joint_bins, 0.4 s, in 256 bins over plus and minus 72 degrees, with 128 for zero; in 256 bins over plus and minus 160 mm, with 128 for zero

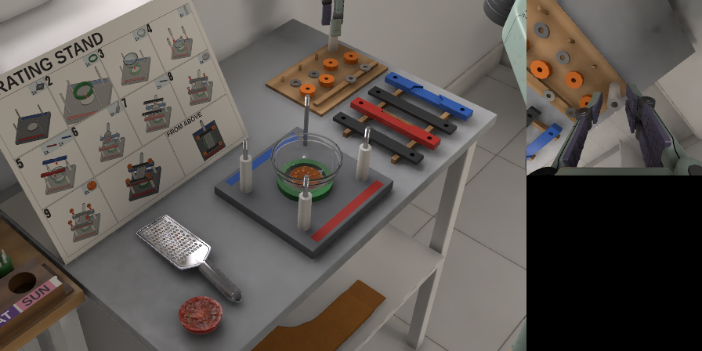R joints 36 99 -85 63 -84 99 -37, 863 -43 76, 0 0 -100, 91 -42 0, 34. Torso joints 584. Base. Camera -204 772 882, 63 -38 -68, -51 -86 0

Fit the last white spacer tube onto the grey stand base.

128 128 128 128 128 128 127 1 128 128 128 128
